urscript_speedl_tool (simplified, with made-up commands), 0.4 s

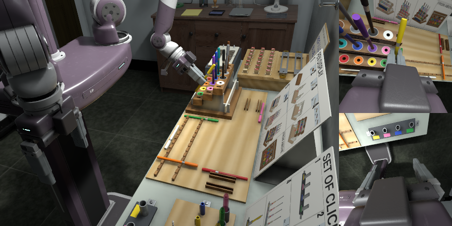R -234 365 402, 0 100 0, -35 0 -94, 94. L 89 508 953, 67 65 -35, -40 -8 -91, 8. Base. Camera 1459, -4 56 83, 100 8 0

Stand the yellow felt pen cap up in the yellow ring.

right: speedl(in_tool([0.000, 0.000, 0.000, 0.00, 0.00, 0.00]), a=5)
right: rq_move(0)
left: speedl(in_tool([-0.011, -0.083, -0.020, 0.16, 0.51, 0.19]), a=5)
left: rq_move(255)
set_base([0.000, 0.000, 0.000])
